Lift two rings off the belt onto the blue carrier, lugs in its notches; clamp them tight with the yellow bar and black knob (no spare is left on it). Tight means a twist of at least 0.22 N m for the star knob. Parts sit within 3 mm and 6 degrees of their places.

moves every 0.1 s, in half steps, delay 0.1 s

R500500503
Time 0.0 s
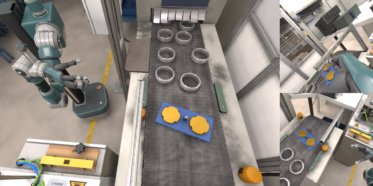C560 R439613349587521544546497411096t515488623i521606624m504606625r487607622l472604602e374687353

R500494503
R500484503e498486501
R500468503e500470503
R500454503e498456501
R500442503e502446493
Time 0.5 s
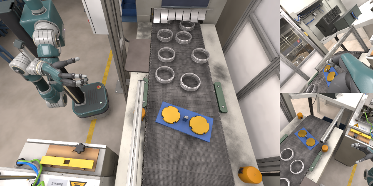C560 R439608349587521544546497411096t515488623i521606624m504606625r487607622l472604602e374683353

R498444501e502448493
R498452501e502454499
R500458503e500460503
R501458504e498462504
R500458503e498460504
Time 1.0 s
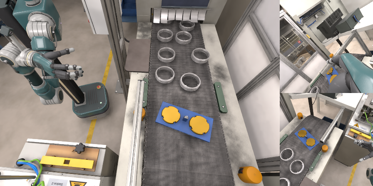C560 R439596349587521544546497411096t515488623i521606624m504606625r487607622l472604602e374671351

R500456503e500458503
R500454503e501458502
R500460503e498462507
R500472503e494474512
hold
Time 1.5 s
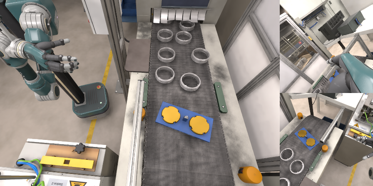C560 R439585349587521544546497411096t515488623i521606624m504606625r487607622l472604602e374660352

hold
hold
hold
hold
R498498504
B501497501
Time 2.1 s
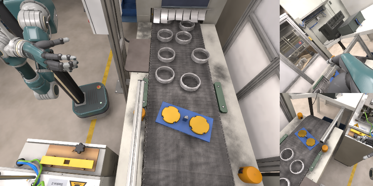C560 R439585349587521544546497411096t515488623i521606624m504606625r487607622l472604602e374658353

B503492503
B506483506
B509475510
B512468513
B515462515
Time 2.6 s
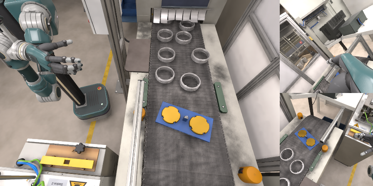C560 R445585345586521546548497412096t515488623i521606624m504606625r487607622l472604602e378659348

B517457516
B518453518
B518452519
B518451519
B518452518
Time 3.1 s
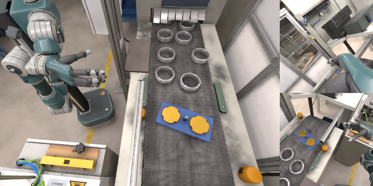C560 R466585332583521551553497415096t515488623i521606624m504606625r487607622l472604602e398658332

B518453518
B517457517
B515462515
B512468512
B509475510
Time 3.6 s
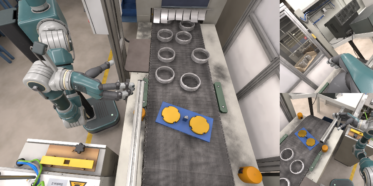C560 R488585320580521556558497419096t515488623i521606624m504606625r487607622l472604602e420658316

B506482507
B503490504
hold
hold
hold
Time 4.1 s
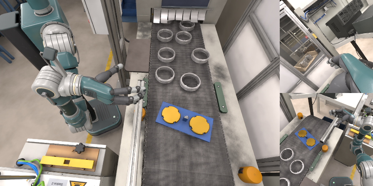C560 R494585317579521558559497420096t515488623i521606624m504606625r487607622l472604602e428658310

hold
hold
hold
hold
hold
E498501
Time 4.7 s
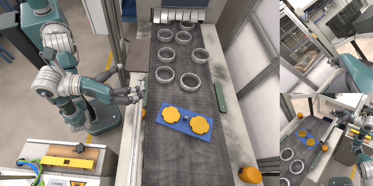C560 R493585317579521558559497420096t515488623i521606624m504606625r487607622l472604602e428658310

E486510
E468524
E456532
E462528
hold
hold
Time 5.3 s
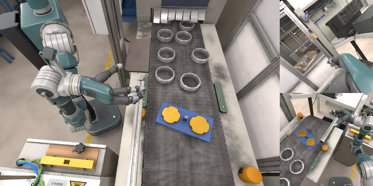C560 R493585317579521558559497420096t515488623i521606624m504606625r487607622l472604602e428658310

hold
hold
hold
hold
R514514509494496499500t500501501i500499501m500498500r500498500l500499501
R532530516486492498500t500507501i500493501m500493500r500493500l500495503
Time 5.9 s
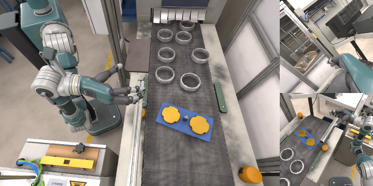C560 R493585317579521558559497420096t515488623i521606624m504606625r487607622l472604602e428658310

R554548524478490497500t500511501i500488501m500488500r500488500l500492504
R565558533472488496500t500515501i500486501m500488500r500488500l501492504
R574562544469488496500t500513500i500488500m500488500r500488500l501492504
R577560552468488497500t500512500i500489500m500488500r500488500l500492503
R577556562469490499500t500513500i500490500m500488500r500488500l500491502
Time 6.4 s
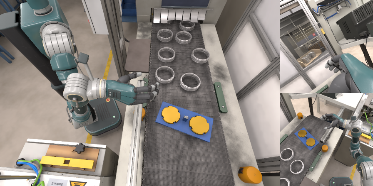C560 R509598324574532559567479429068t515506624i521587626m504589625r488589622l473593608e425666317

R575550569468494501500t500513500i500489500m500488500r500488500l500488501
R572542578471498502500t500511500i500488500m500488500r500488500l500488500
R568536586474500502500t500509500i500489500m500489500r500489500l500489500
R563528596478504504500t500502500i500494500m500495500r500495500l500495500
R556524600482508506500t500502500i500497500m500496500r500497500l500495500
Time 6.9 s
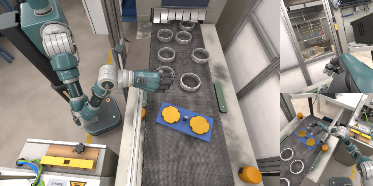C560 R528611342571548552570463439033t515523624i521570626m504571625r488571622l472575609e429666319

R548528602487512510500i500498500m500499500e572480505
R539538601497516512500t500508498i500495498m500497499l500497500e570488519
R524560587507520515500t500501500i500499500m500499500e549510541
R510580573514522515500t500501500i500502500e517536562
R500598556518524514500t500498501e485554572
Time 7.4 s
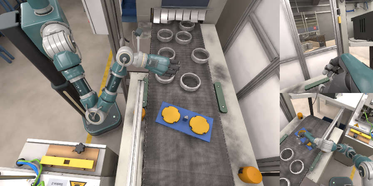C560 R538622365571557541565468431026t515526624i521566625m504568625r488569622l472571609e445664323

R493604543520528510500e466558574
R488610537520530510500e453554574
R487610535517532509500e450548576
R489608536517534509500e452540579
R489606536516534508500e457534578
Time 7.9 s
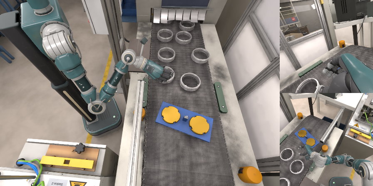C560 R537649375576557532547487412028t515525625i521569625m504568625r488569622l472571609e438677342

R490598533513532507500e463528571
R491586527510528507500e472520559
R493562520509522506500e490508530
R494542515505514504500e504500502
R496520508501508502500e508496491
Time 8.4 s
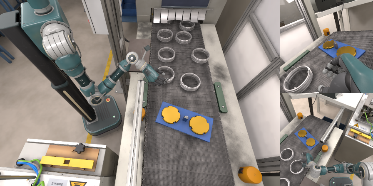C560 R536671382579558519524499403028t515525625i521569625m504568625r488569622l472571609e430683358

R497508502
hold
hold
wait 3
R496496501
hold
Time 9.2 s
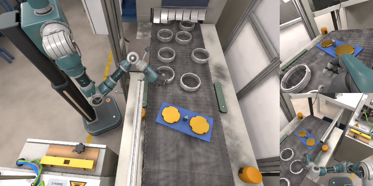C560 R536673382579559518522499403028t515525625i521569625m504568625r488569622l472571609e431683357

hold
hold
R504510509495500504500
R513522517489500508500
R521534524484498509500
R521540524484498509500t500504500i500498500m500497500r500497500l500497500
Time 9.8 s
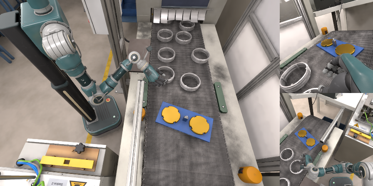C560 R538675384577562515522495403028t515525625i521569625m504568625r488569622l472571609e432683359

R516544518489500508500t500506500i500496500m500495500r500495500l500495500
R511540512494500505500i500496500m500495500r500495500l500495500
R506536505t500504500i500495500m500496500r500496500l500496500e503500498
R504530502i500499500m500499500
R500518500t501509498i500496499m500497499
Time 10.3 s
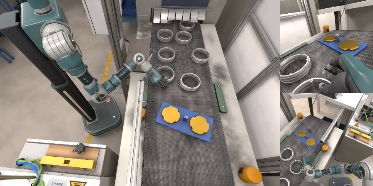C560 R542686387574567510523490403016t515531625i521563625m504562625r488563622l472565609e435683362

R498506501t500502500i500499500m500499500r500499500
Rt500499500i500499500
Ri500499501m500498501r500497500l498497500
Ri500496500m500495500r500495500l498494500
R498500501500500500500i500495500m500494500r500495500
Ri500494500m500494499r500494500l498494500
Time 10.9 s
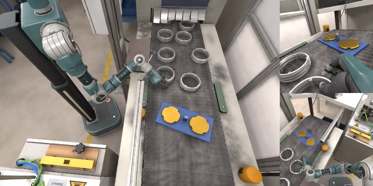C560 R542687386574567510523489403012t515533624i521560626m504559626r488559622l474562609e435683361

R497502502i500495500m500494500r500494500l498494500
Ri500494500m500499500r500495500l498494500
Rt500502499i500498499m500499499r500495500l498494500
Rt501511497i500495498m500498498
Rt502519494i499491496m500495498l498498500
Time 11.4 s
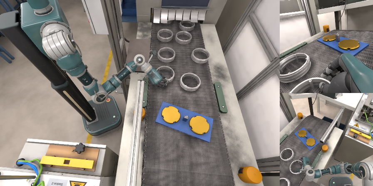C560 R542687386574567510523489403006t515532624i521554626m504554626r488552622l475553609e435683361

Rt502522492i499489495m500495497
Ri499488495m501494497
Rt502521492i499487494m501492496r500497499l498499500
Rm501492497
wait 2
R497494502510500503500
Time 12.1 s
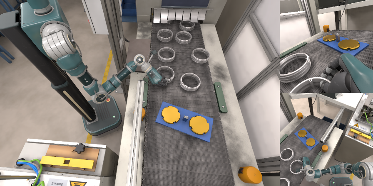C560 R542687386573567510523489403003t515536624i521554625m504553626r488548621l475550609e435683361

R497484502516500505500
R498470501525500506500i499487495m500492496r500500501
R501458494528500507500t502519493i499489496r500498499l499499500
R511444482528504507500t503522492r501496498e530492507
R523436465522508509500t504523491e549486508
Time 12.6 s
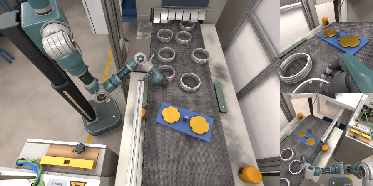C560 R543682386570568522523507403003t514534624i520551625m504553626r487549622l473550609e436683363

R539436445513512508500t505524491i500491497m501492496e561480501
R551442431508512504500e564474492
R558450421504510502500e561472481
R560456417504510499500e557472476
R559464415502512496500e549472475
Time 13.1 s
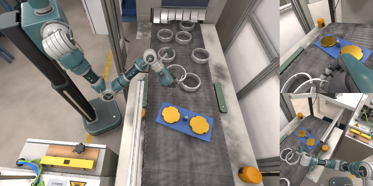C560 R555668370569569522514517402001t515535624i522550625m505552625r488548622l473549609e450678362

R559470415500514493500e543472474
R556478415496516491500e537474477
R556486415493520488500e533476480
R553494412489524486500e529478483
R552502410487528483500e527478487
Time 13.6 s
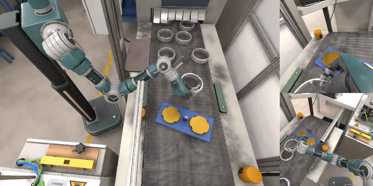C560 R570662347576564510501513401001t515535624i522550625m505552625r488548622l473549609e461671356

R545510408487530483500e525478486
R540514407488528484500e525478486
R529520403492524489500e523478480
R520528401495520494500e519478475
R505532398504512502500
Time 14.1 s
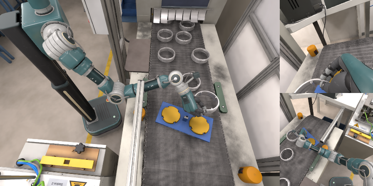C560 R581666322582555486480505402001t515535624i522550625m505552625r488548622l473549609e467666352

R489534400513502510500
R479528413518496514500
R476522435519492515500
R480514460515492513500
R485508477510492510500t505524491i498493497m500491496
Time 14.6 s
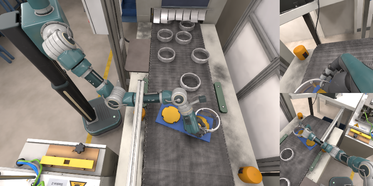C560 R579674300576564493479514403001t515535624i522550625m505552625r488548622l473549609e467662342

R489502488506496505500
hold
hold
hold
hold
R493500500496496498500
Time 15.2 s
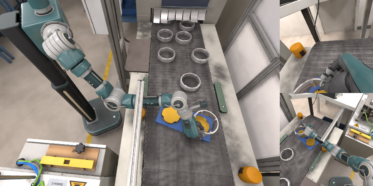C560 R577675298574567497481517403001t515535624i520551625m505552625r488548622l473549609e466661340

R487504503490492497500
R484508502488488497500
R484512502489488498500
R488516501
R493520500497498500500
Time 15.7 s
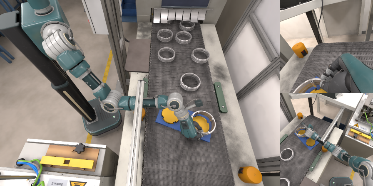C560 R575677298575566497488509401001t515535624i520551625m505552625r488548621l473549609e461664338

R496520501
R496518501e499500496
R496508501
hold
hold
